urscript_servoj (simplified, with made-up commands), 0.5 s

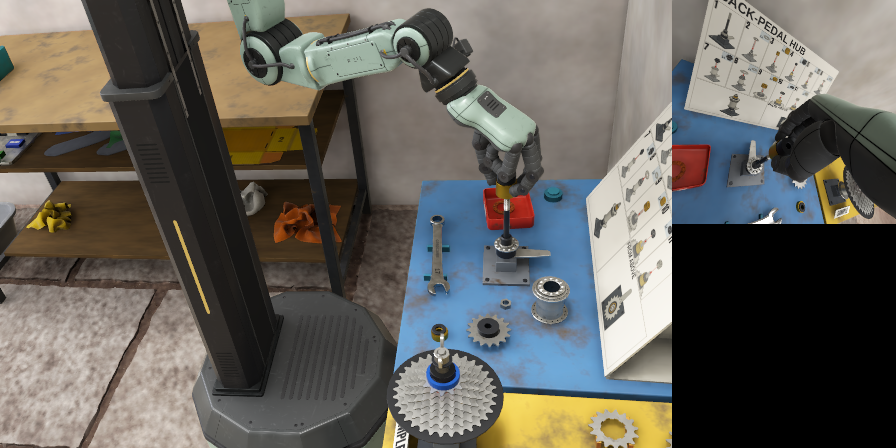R joints 32 4 106 1 -73 -2, 541 -257 1008, 2 -1 -100, 87 -49 2, 24, tips 19 34 148, 31 77 150, 7 77 150, -14 52 67. Torso joints 839. Base. Camera 490 -1179 1679, -20 76 -62, 98 14 -14
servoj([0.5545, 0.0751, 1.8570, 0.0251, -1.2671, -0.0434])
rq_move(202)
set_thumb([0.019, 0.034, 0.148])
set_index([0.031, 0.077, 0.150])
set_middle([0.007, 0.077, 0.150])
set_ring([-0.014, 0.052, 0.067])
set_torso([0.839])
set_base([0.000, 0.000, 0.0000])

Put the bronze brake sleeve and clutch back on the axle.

servoj([0.5545, 0.0666, 1.8133, 0.0250, -1.2144, -0.0452])
rq_move(235)
set_thumb([0.020, 0.052, 0.143])
set_index([0.030, 0.068, 0.148])
set_middle([0.007, 0.068, 0.147])
set_base([0.000, 0.000, -0.0002])
